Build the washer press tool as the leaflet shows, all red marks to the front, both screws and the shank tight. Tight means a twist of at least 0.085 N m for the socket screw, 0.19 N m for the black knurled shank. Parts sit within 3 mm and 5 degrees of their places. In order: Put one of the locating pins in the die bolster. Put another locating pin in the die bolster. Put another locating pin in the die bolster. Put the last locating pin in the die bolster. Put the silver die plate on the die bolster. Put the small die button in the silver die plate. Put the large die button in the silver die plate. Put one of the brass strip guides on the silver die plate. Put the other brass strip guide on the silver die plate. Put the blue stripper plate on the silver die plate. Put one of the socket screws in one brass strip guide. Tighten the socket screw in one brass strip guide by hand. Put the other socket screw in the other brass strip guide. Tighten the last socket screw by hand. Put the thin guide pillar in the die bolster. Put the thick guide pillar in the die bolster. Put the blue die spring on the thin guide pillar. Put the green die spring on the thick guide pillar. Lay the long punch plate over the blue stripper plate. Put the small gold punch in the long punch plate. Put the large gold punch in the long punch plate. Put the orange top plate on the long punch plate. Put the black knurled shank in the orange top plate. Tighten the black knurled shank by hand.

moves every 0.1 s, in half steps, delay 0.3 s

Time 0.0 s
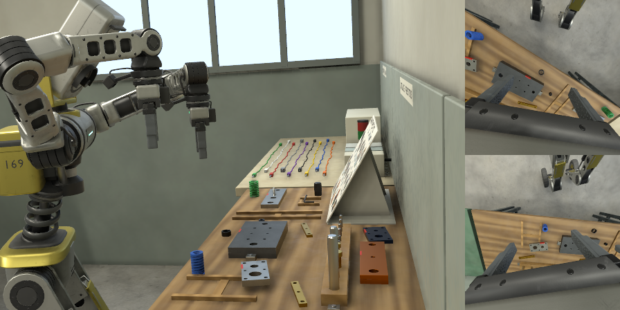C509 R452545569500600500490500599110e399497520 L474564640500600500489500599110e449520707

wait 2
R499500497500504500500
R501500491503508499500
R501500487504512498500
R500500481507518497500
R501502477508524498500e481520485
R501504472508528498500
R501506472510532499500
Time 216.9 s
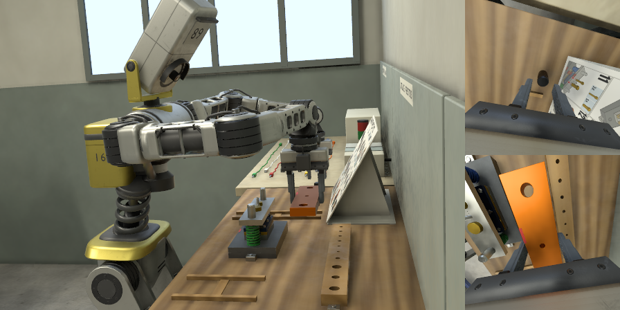C509 R536589596501600499597499477058e500538535 L566608742500600500598500478041e495539747

R428500565
R446506548
R466508531
R483508515
R494504506
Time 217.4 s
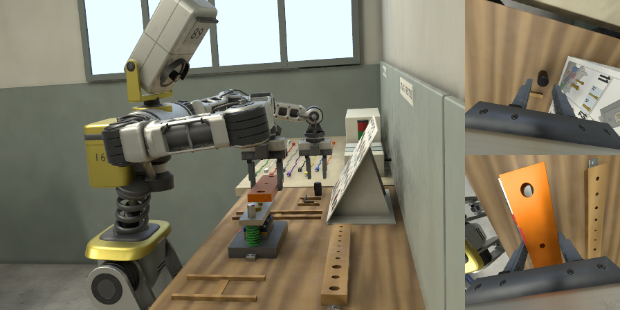C509 R514586616500600499597500477058e504535545 L566608742500600500598500478041e495539747

hold
hold
hold
R502502501
R502506501503502499500
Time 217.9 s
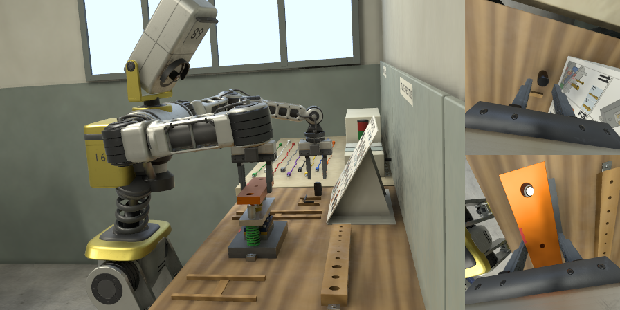C509 R509588620500600500597500477058e506535548 L566608742500600500598500478041e495539747

R501508503
R500506500
hold
hold
hold
R500510500
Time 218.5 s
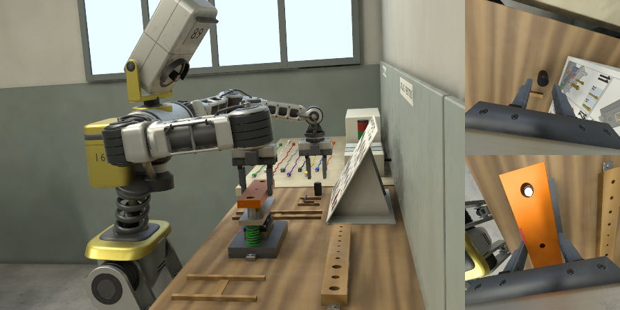C509 R510590620500600501597500476058e506537548 L566608742500600500598500478041e495539747

R500524500
R500530500
R500526500
R499518502
R500510500
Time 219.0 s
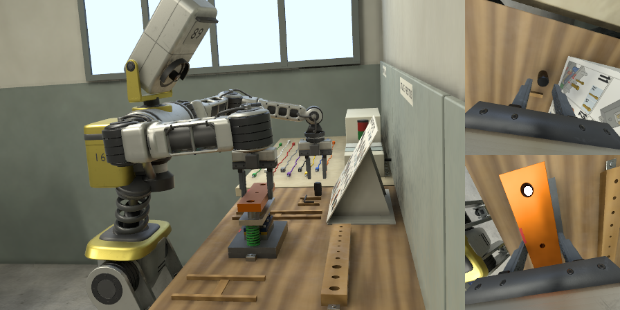C509 R510593620500600501597500476058e506538548 L566608742500600500598500478041e495539747

hold
R500500500
hold
hold
R500504500502500501510
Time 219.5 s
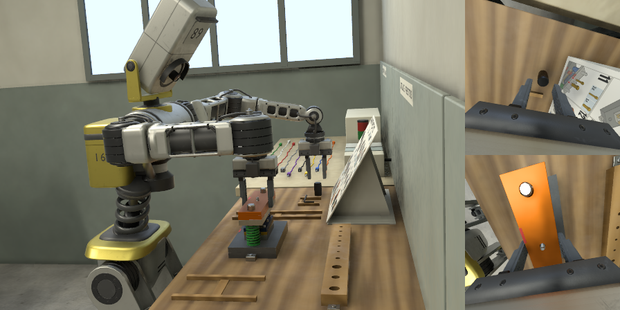C509 R510598620500600500597500476058e506541548 L566608742500600500598500478041e495539747

R500504500502500501507
hold
hold
R500488500 L500506500
R500468500 L502516501
R499456490498502499500 L502530501499500502500
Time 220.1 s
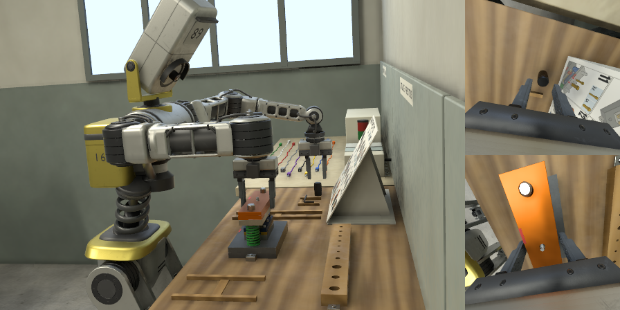C509 R510598620500600501597501477065e506541548 L566608742500600500598500478041e495539747

R499460471498508499500 L502546501
R498468444500518500500 L502544501
R499474416500528500500 L500526500
R497480396500534500500e442484404 L500508500501500498460
R496488386499536502500
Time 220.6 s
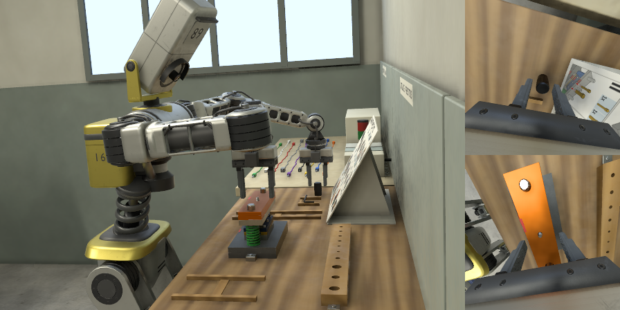C509 R509590616500600501596500473065e505537545 L566616743499600500598500478041e497540746

R498492385499538502500 L500498500500500500500
R498496385499538502500
R497500389500536500500
R496502398500534500500
R498504418497528501500
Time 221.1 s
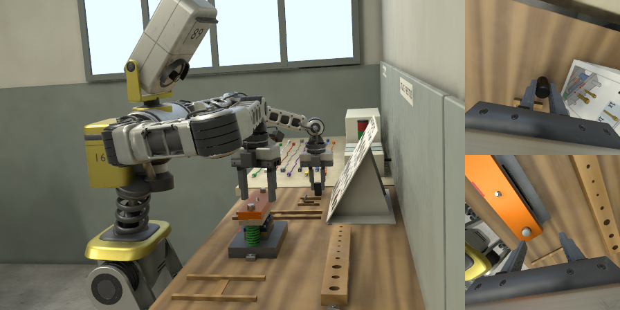C509 R509586588500600501582500443065e489535521 L566618743500600500598500478024e497541745

R499504442497518501500
R500502467497510501500
R501500487500504500500
R501500498
hold
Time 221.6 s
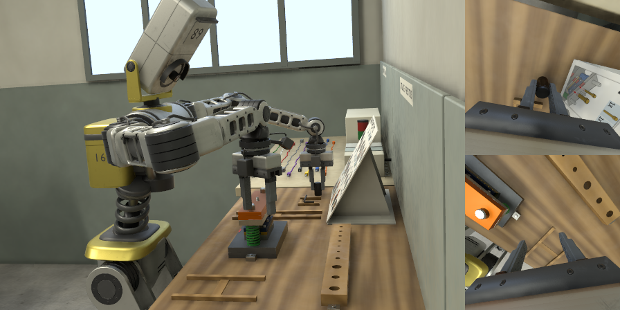C509 R508586566500600500566500425065e469538506 L566618743500600500598500478024e498541745

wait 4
L497498501
hold
L500498500
hold
hold
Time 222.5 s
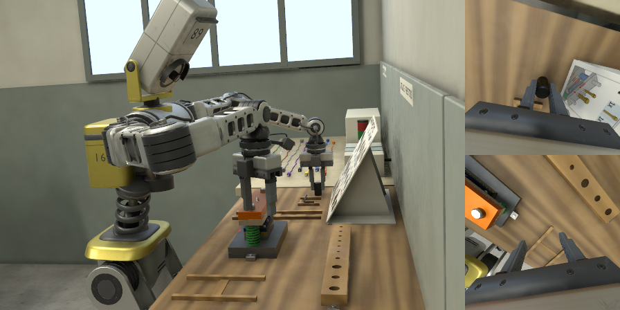C509 R508587565500600500565500424065e468538506 L566618743500600500598500478024e497541746

L500488500
L498476496
L490466482500502500500
L481460462500506500500
L471456434500508500500
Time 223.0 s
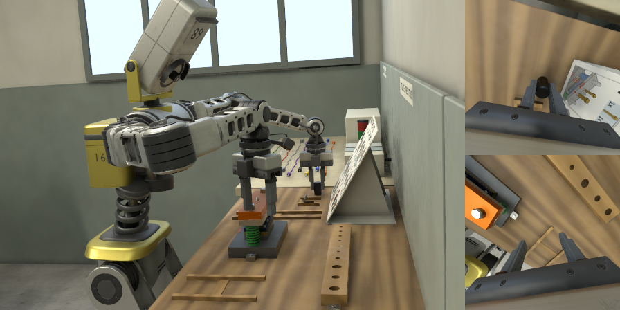C509 R508586565500600500565500424065e468538506 L566617743500600500598500478024e497541746

L460456410500510500500
L451456398500512500500e481492507
L448454391499514502500
L448454389499514502500
L448456389499514502500
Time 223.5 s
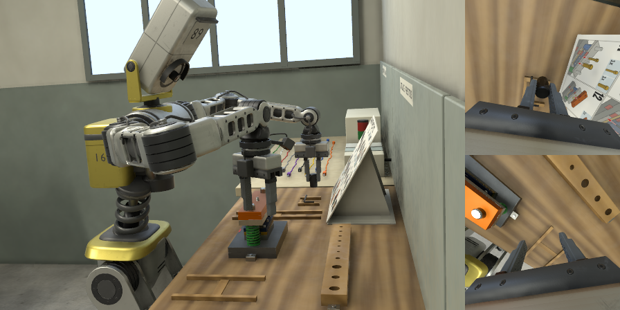C509 R508586565500600500565500424065e468538506 L560607729500600500596500473024e491540749

L448456389499514502500
L448456389499514502500
L448458389499514502500e540464474
L448460389499514502500e549458465
L448464389499514502500e555456454
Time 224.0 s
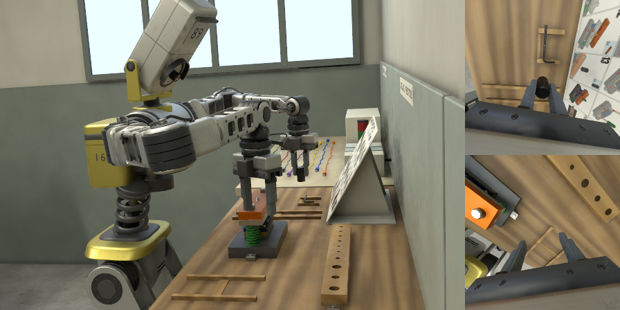C509 R508586565500600500565500424065e468538506 L547595700500600500592500461024e492537748

L448468389499514502500e558454447
L449472387499514502500e561450434
L449476387499514502500e562450421
L447484386499514502500e561452408
L447492386499514502500e557458399
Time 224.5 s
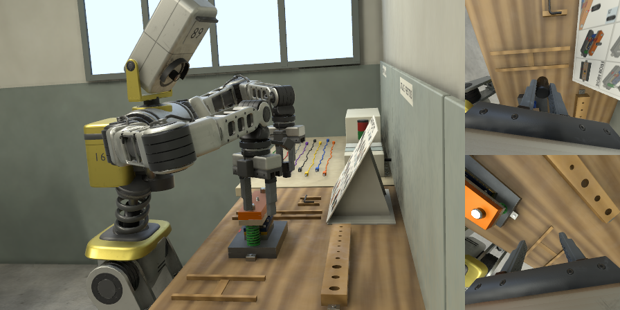C509 R508587565500600500565500424065e468538506 L533585671500600500586500449024e505527738

L447498386497514501500e551466390
L449504387497514501500e544472383
L452508396499512502500
L457508407499510502500
L469510430499508502500
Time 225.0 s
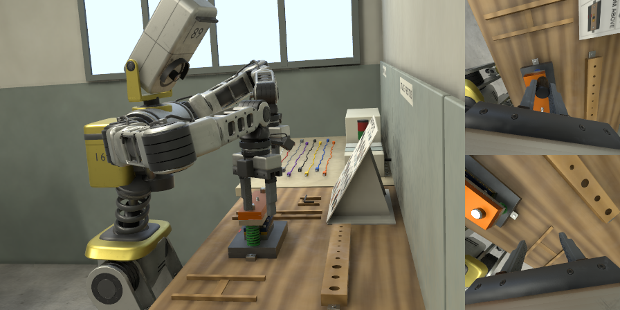C509 R508587565500600500565500424065e468538506 L519581642500600500579500439024e521515713

L479510456497506501500
L490508479
L498506492
L501504498
hold
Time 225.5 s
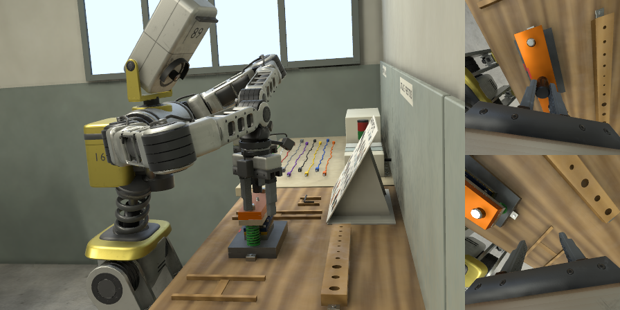C509 R508587565500600500565500424065e468538506 L509583621500600500573500432024e527512689

hold
L500504500
L500508500
L500510500
L500510500
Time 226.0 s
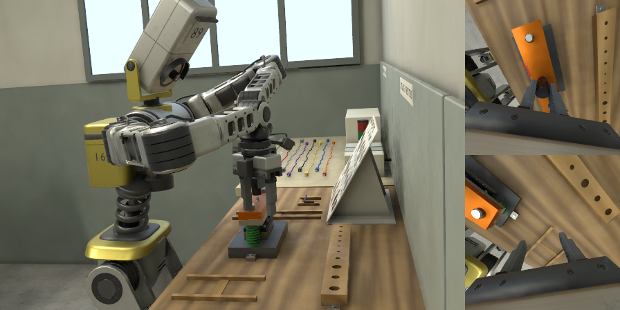C509 R508586565500600500565500424065e468538506 L509584620500600499573500432024e527512688

hold
hold
hold
L500502500
hold
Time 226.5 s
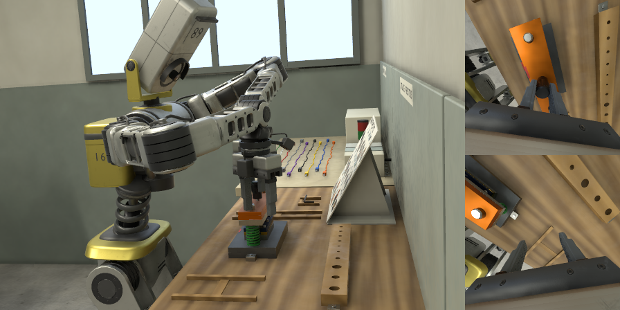C509 R508586565500600500565500424065e468538506 L509587620500600499573500432024e527513688

L500502500
L498500499
hold
L498500499500502500500
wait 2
L498498499500548500500
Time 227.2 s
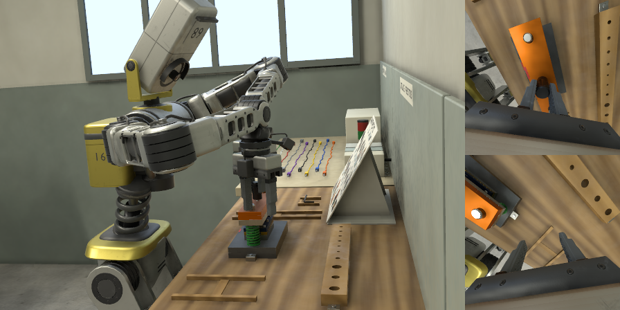C509 R508586565500600500565500424065e468538506 L509587620500600499573500432024e528514688

L498498499500596500500
L498498499500616500500
L498498499500618500500
L498498499500618500500e506518499
L498498499500618500500
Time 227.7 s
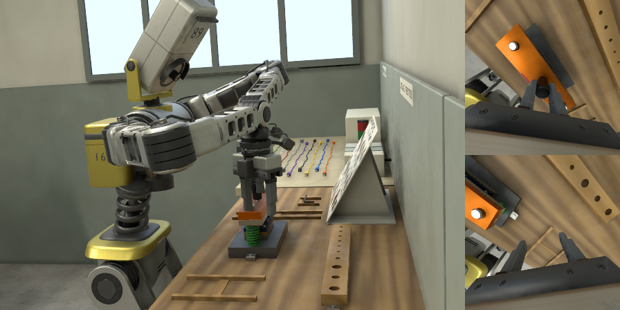C509 R508587565500600500565500424065e468538506 L509587620499600500537500407024e528516688

L498498499500620500500
L498498499500620500500
L498498499500618500500
L498498499500618500500e504514500
L500498500500620500500
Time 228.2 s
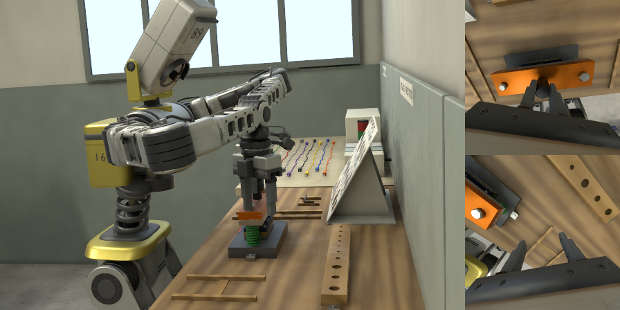C509 R508586565500600500565500424065e468538506 L509587620500600500435500424024e530522688

L500498500500620500500
L500498500500618500500
L500498500500616500500
L500498500500616500500e501508498
L500498500500618500500
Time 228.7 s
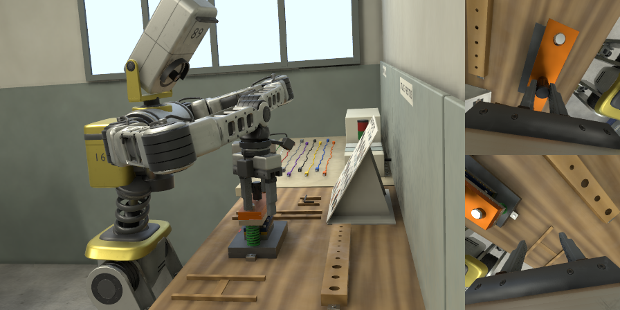C509 R508586565500600500565500424065e468538506 L509587620500600500402500522024e532527688

L500498500500618500500
L500498500500618500500
L500498500500618500500
L500498500500618500500
L500498500500616500500e499504497
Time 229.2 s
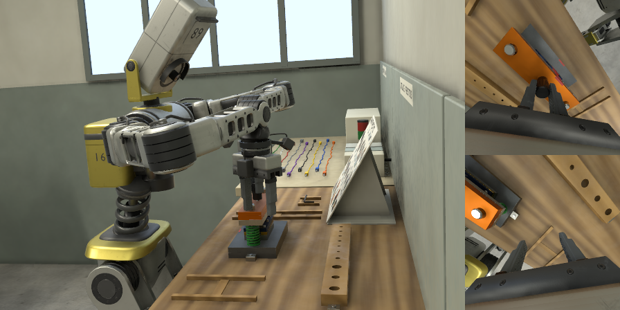C509 R508586565500600500565500424065e468538506 L509587620501600500473500596024e533531688

L498498499500616500500
L498498499500618500500
L498498499500618500500
L498498499500618500500
L498498499500610500510
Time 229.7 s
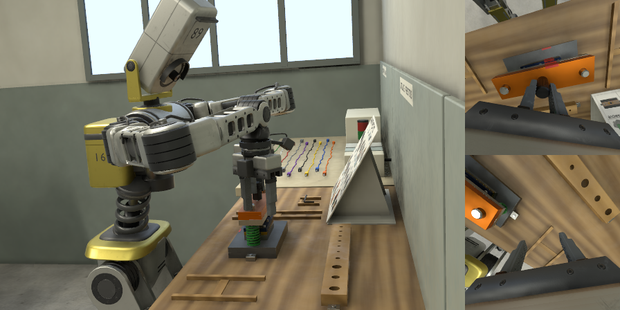C509 R508587565500600500565500424065e468538506 L509587620500600499572500570024e533534688

L498498499500570500507
L498498499500526500500
hold
L502502501500492500500
L500502500500452500500e498488499
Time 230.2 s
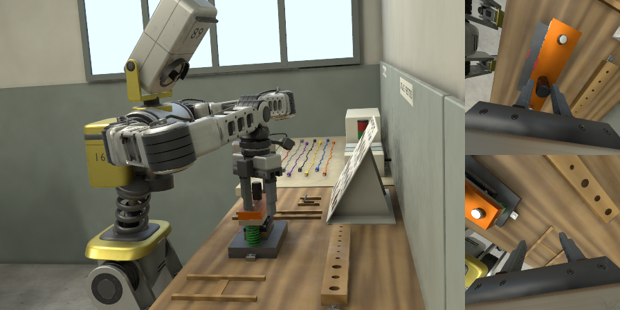C509 R508586565500600500565500424065e468538506 L509587620500600499600500492031e533538688

L500500500500408500500
L500500500500386500500
L500500500500382500500
L500500500500380500500
L500500500500380500500
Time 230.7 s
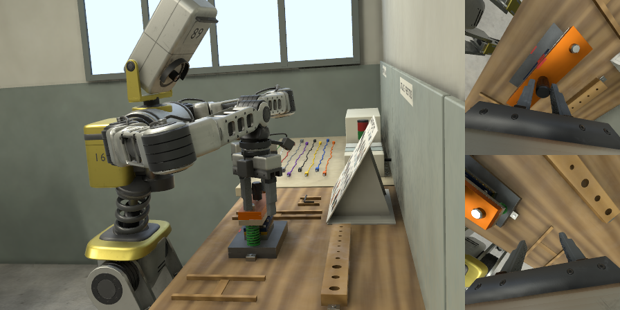C509 R508587565500600500565500424065e468538506 L509587620500600499594500535031e533536688

L500500500500382500500e499484502
L500500500500382500500
L500500500500382500500
L502500501500382500500
L500498500500382500500e497484501
